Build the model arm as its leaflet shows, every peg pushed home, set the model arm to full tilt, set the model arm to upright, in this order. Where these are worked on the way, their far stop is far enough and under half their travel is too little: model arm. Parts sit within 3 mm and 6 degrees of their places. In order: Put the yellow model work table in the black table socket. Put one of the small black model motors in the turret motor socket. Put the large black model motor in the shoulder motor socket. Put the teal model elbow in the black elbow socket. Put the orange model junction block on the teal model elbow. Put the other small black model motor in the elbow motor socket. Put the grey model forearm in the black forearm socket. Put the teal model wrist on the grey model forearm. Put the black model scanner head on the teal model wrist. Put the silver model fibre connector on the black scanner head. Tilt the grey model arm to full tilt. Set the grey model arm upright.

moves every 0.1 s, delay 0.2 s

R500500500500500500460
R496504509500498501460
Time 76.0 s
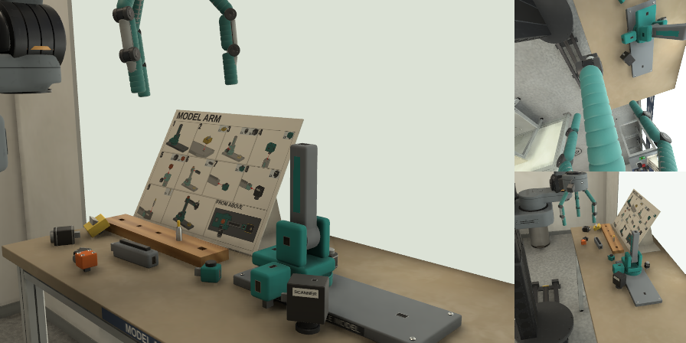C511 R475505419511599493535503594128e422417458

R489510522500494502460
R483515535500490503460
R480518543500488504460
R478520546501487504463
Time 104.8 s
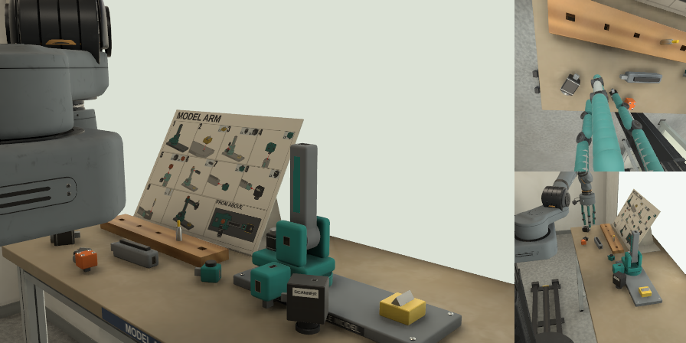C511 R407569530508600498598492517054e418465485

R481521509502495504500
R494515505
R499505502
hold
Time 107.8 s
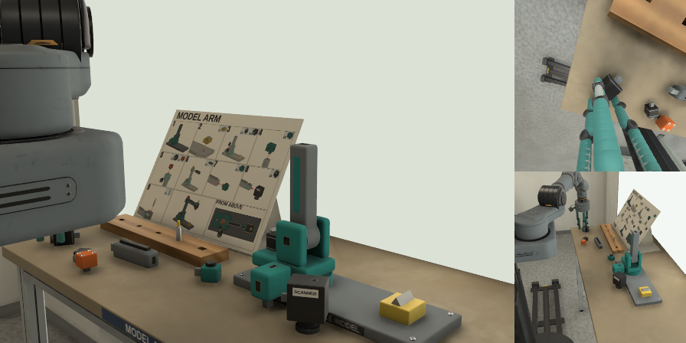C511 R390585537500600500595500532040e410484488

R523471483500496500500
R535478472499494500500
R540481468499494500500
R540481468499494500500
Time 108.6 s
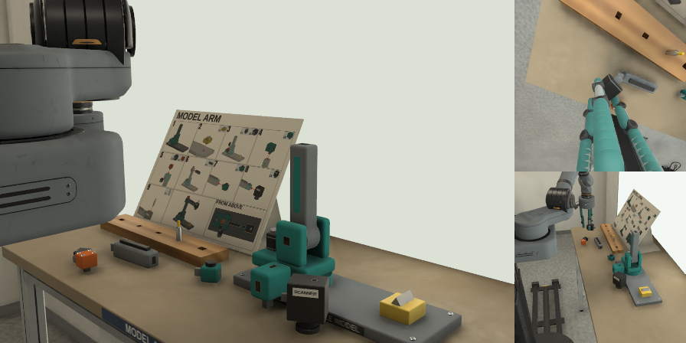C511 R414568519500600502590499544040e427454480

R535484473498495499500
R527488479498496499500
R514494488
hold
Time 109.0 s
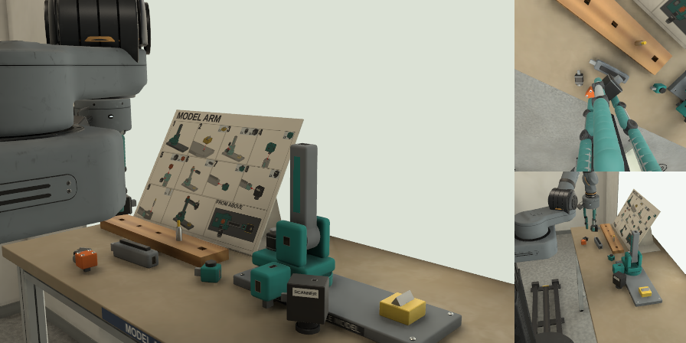C511 R430560506500600501586499551040e439441472

hold
R500501501
hold
hold
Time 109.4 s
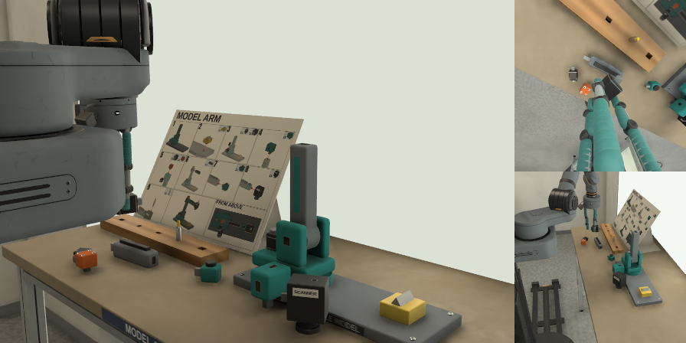C511 R432560505500600500585500553040e441439470

hold
hold
hold
B499499500
B499498500
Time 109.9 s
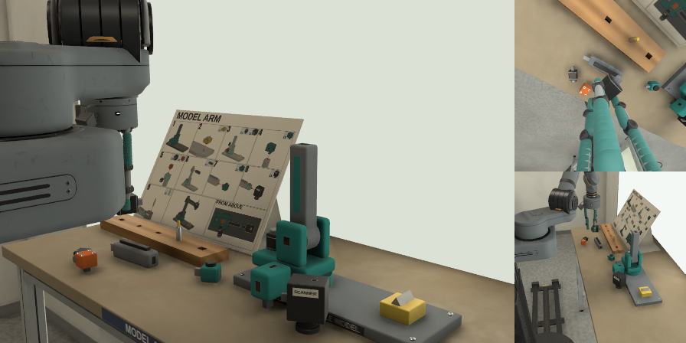C511 R432560505500600500585500553040e442440470

B501496500
B501494500
R501500501 B499493500
B499492500
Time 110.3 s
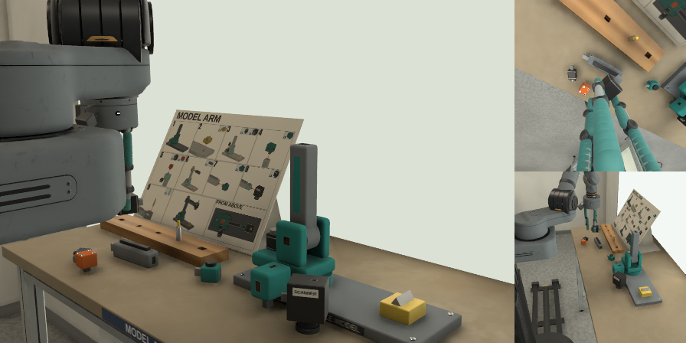C511 R433560504500600500585500553040e442440470

B500491500
B500490500
B500490500
B500489500
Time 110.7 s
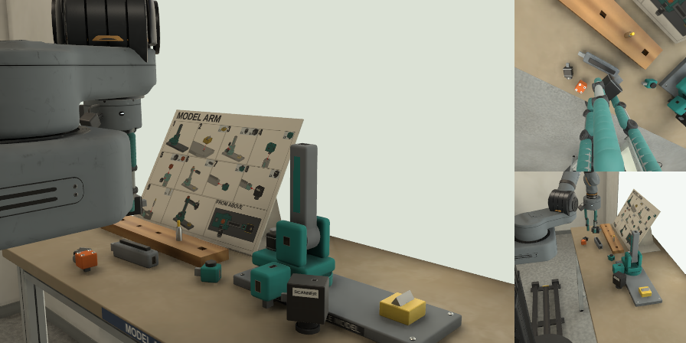C511 R435560501500600500585500553040e444440467

B500490500
B500490500
B500491500
B500492500
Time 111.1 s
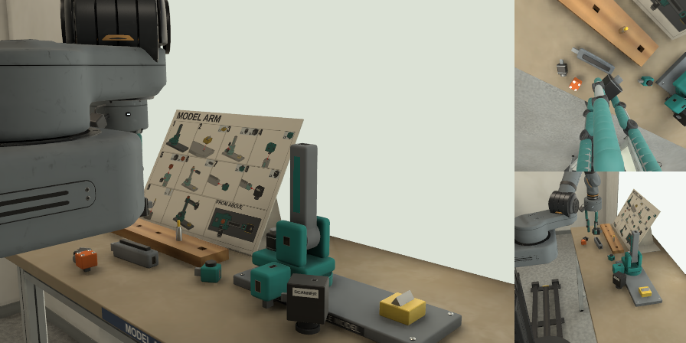C511 R439560498500600500585500553040e448440464

B500493500
B500494500
B500495500
hold
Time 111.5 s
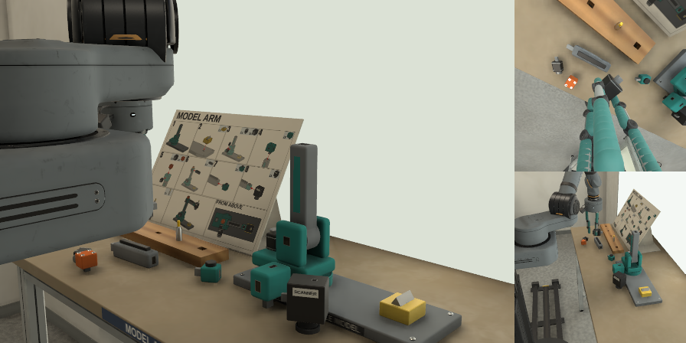C511 R441560495500600500585500553040e450440461

hold
B500499500
B500498500
B500496500
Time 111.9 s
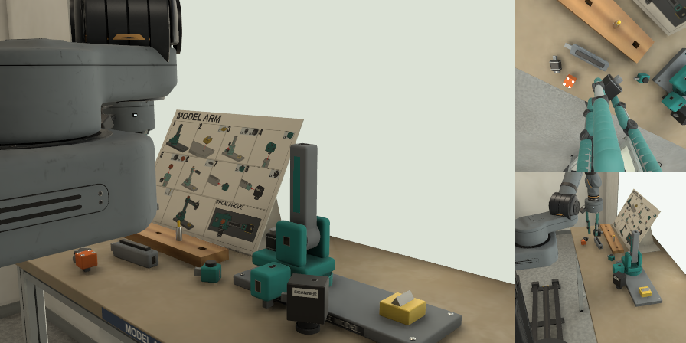C511 R442560495500600500585500553040e451440460

B500495500
B500493500
B500492500
B500491501
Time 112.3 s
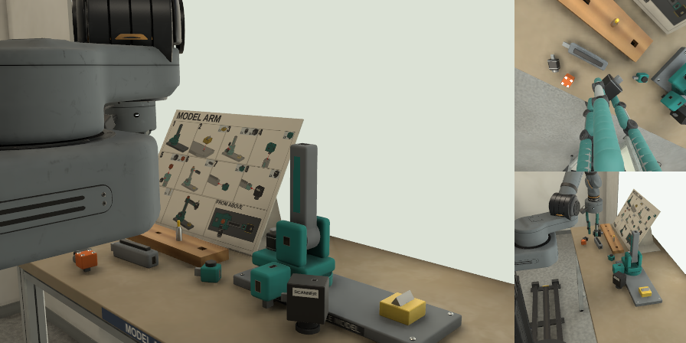C511 R443560494500600500585500553040e452440459

B500490501
B500490500
B499490500
B499490500
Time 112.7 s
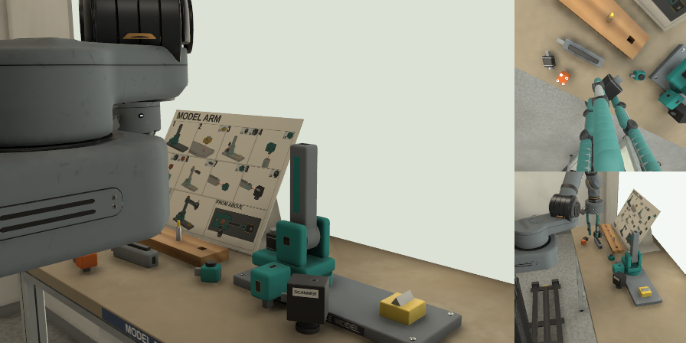C511 R446560491500600500585500553040e455440457

B500490500
B501491500
B500492500
B499493500
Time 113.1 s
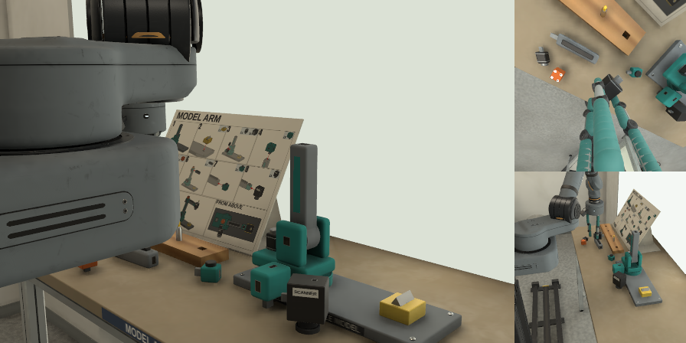C511 R449560488500600500585500553040e458440453

B500494500
B500496500
B500497500
hold
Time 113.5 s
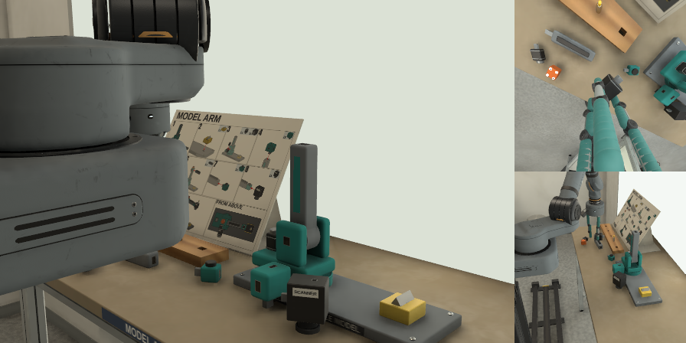C511 R451559485500600500585500553040e460440451

B500498500
B500496500
B500493500
B500492500
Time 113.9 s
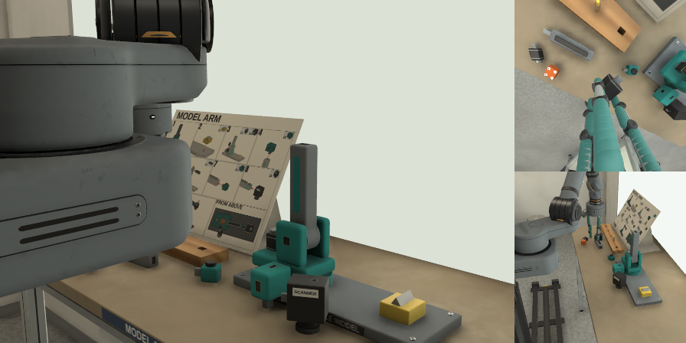C511 R451560485500600500585500553040e461440450

B500494500
hold
hold
hold
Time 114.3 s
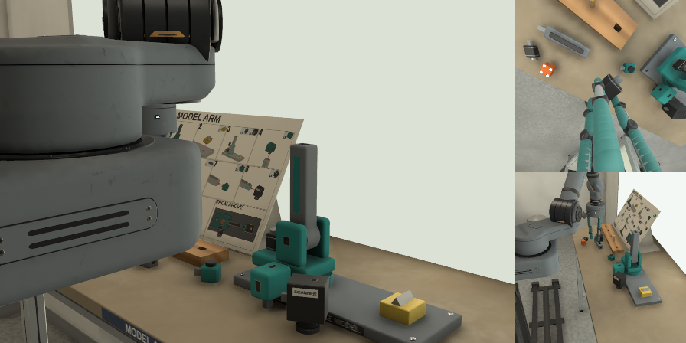C511 R454560483500600500585500553040e463440448

hold
hold
hold
hold
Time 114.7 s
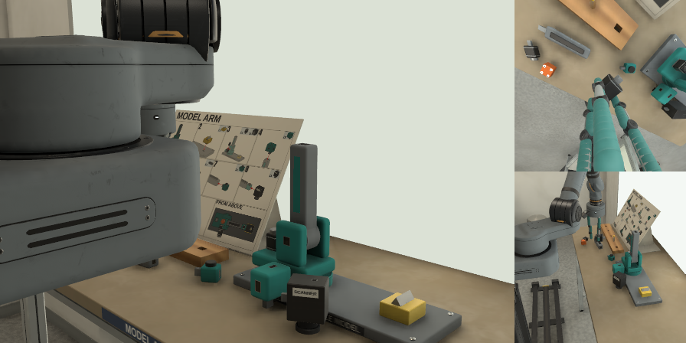C511 R453560483500600500585500553040e462440449

R502500499
R513502490500498500500
R525503480500496500500
R535504473500495500500
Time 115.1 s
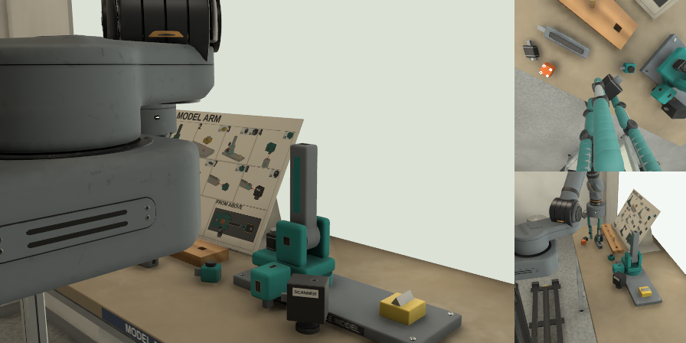C511 R454560483500600500585500553040e463439448

R540504469500494500500
R542505467500494500500
R542505467499493500500
R542505467499494500500
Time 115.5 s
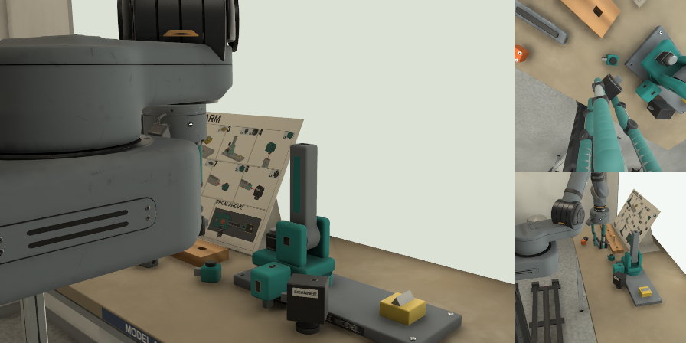C511 R469562471500600501580499560040e472437444

R541505468499494500500
R540505470499494500500
R538504476499495499500
R531503490500497499500
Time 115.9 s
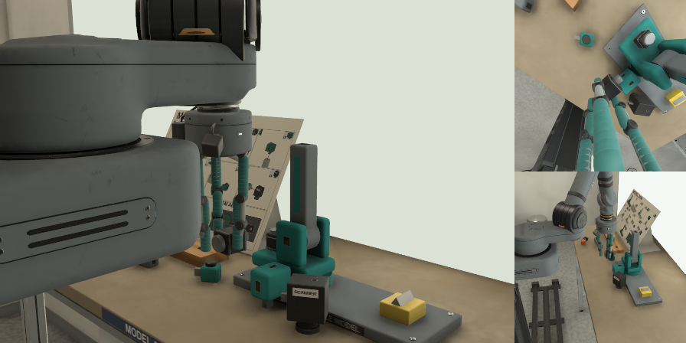C511 R487564457500600500574500567040e486435439

R522502503500498499500
R512501507
hold
R500499500500500500500
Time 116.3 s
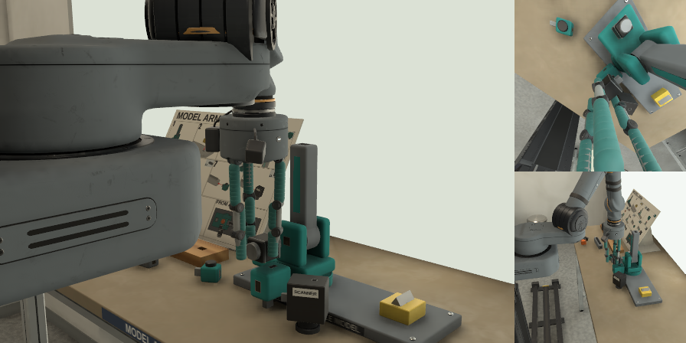C511 R499565454500600500571500571040e497436436

hold
hold
hold
R504500504500501501500
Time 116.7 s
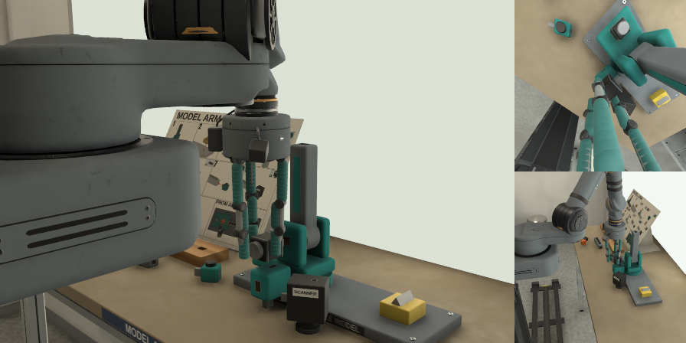C511 R500565454500600500570500571040e497436436

R507501507
R508501507
R506500505
R503500503500500500500
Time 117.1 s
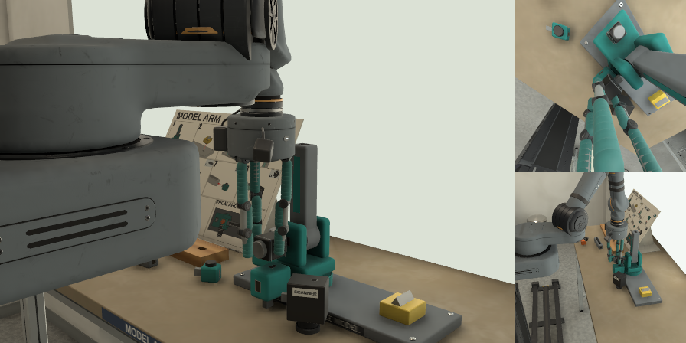C511 R502565456499600500571501570040e499437436

hold
hold
hold
R502500503
R504499505499500501500
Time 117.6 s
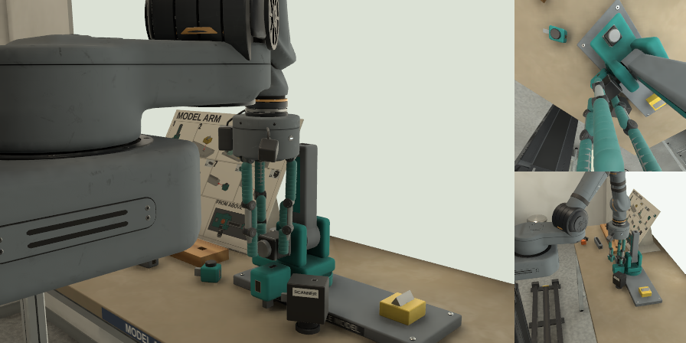C511 R503565457499600500571501570040e500437436

R505500506
R505500505
hold
hold
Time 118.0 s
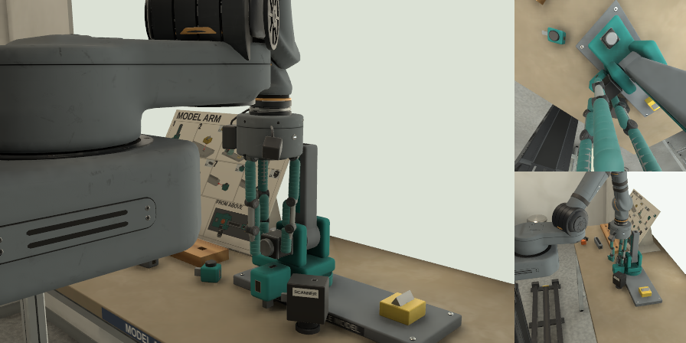C511 R504565458498600498571503570040e501438437

R501500502
R499500499
R498500499501500499500
hold
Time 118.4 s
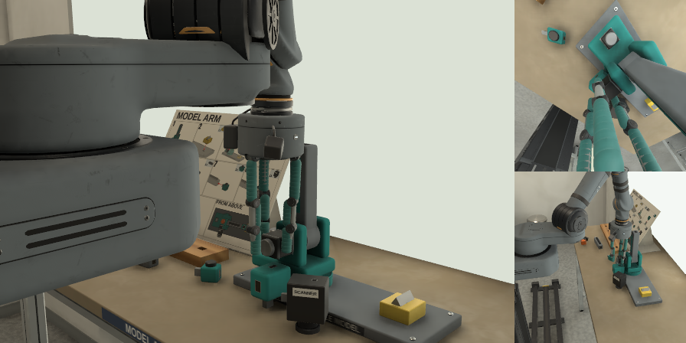C511 R504565458498600498571503570040e501438437

hold
R499500500499500501514
R499500500499500501510
hold
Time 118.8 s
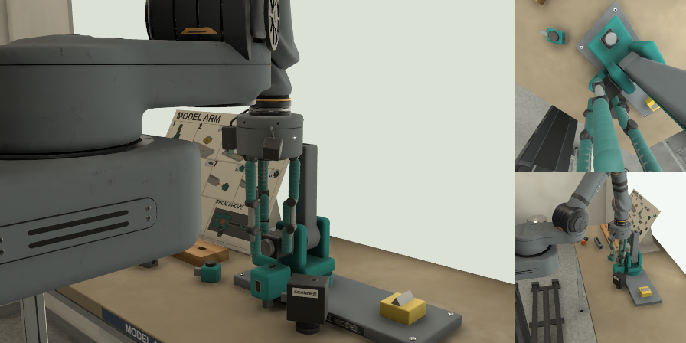C511 R504565458499600499571501570040e501437436

hold
R499500500
R499500500500500500500
hold
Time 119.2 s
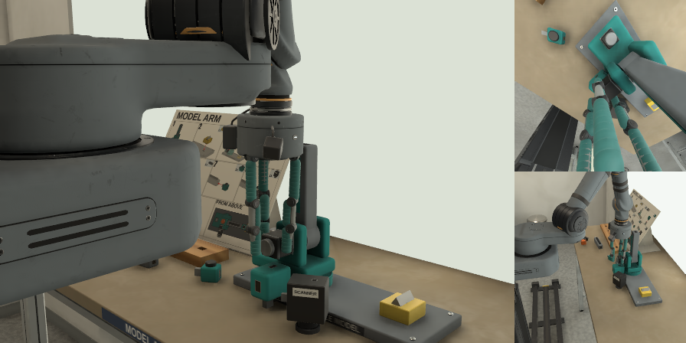C511 R504565458498600499571502570040e501438437

hold
hold
hold
hold
R501486500
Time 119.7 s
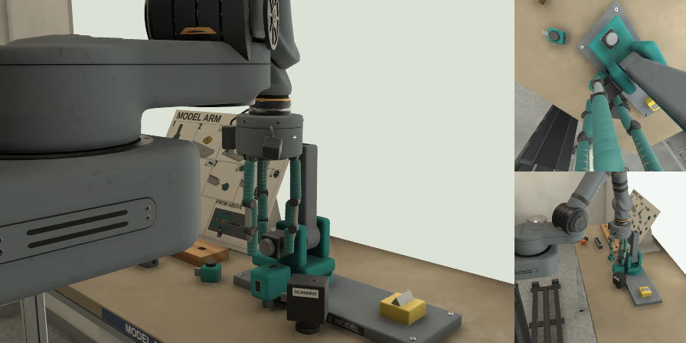C511 R504565458498600499571502570050e501438437

R501472500500501500511
R499470499501505500500
R498477499502509500500
R498487499503514501500
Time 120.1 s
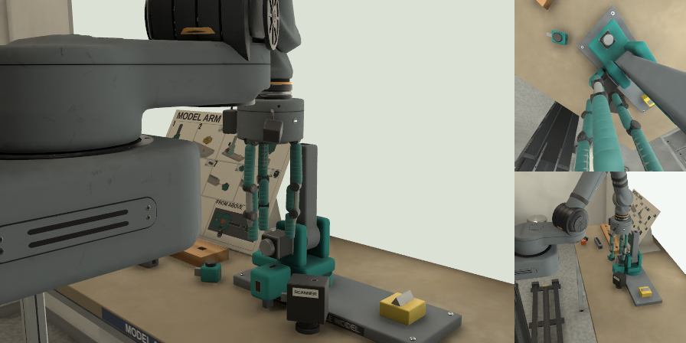C511 R504558458499600499572502569052e500434433

R497496498503517501500
R497500497504518501500
R497500497504518501500
R497501496504518501500
